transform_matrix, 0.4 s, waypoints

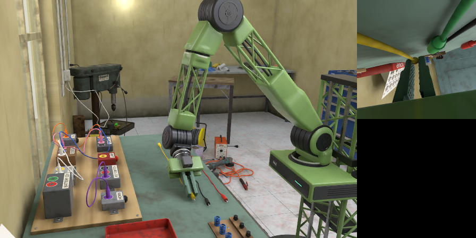R 662 325 865, -7 86 -51, -100 -9 -1, 10. Base. Camera 881 1217 1374, -18 -95 -27, -98 18 2
matrix: 0.049 -0.996 -0.073 0.662 -0.506 -0.088 0.858 0.325 -0.861 -0.006 -0.509 0.865; gripper: 0.010
base: 0.000 0.000 0.000

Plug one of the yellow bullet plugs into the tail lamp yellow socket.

matrix: 0.235 -0.968 -0.083 0.694 -0.659 -0.222 0.719 0.291 -0.714 -0.114 -0.690 0.929; gripper: 0.000
